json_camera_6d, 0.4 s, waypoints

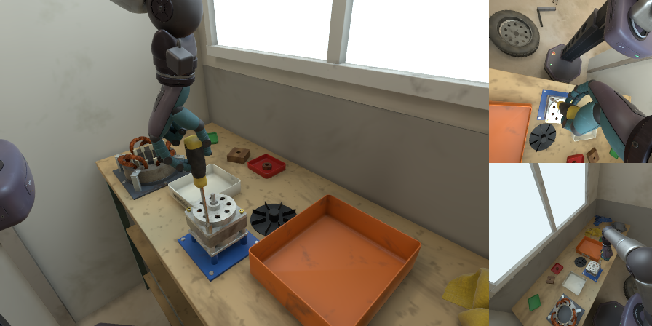R -89 -13 502, 48 65 59, -84 53 10, 31, tips 16 26 124, 24 70 125, 6 73 125, -10 43 56, -22 42 51. Base. Camera 1360, -5 -86 -51
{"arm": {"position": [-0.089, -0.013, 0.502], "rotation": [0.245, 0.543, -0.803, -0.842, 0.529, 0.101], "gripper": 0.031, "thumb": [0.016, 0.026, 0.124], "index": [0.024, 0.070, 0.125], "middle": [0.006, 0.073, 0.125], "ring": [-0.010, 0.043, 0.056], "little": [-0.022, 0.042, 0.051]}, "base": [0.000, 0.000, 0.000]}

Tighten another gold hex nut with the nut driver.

{"arm": {"position": [-0.088, -0.013, 0.502], "rotation": [0.246, 0.542, -0.804, -0.837, 0.537, 0.105], "gripper": 0.038, "thumb": [0.016, 0.021, 0.124], "index": [0.024, 0.075, 0.125], "middle": [0.006, 0.077, 0.125], "ring": [-0.010, 0.043, 0.056], "little": [-0.022, 0.042, 0.051]}, "base": [0.000, 0.000, 0.000]}
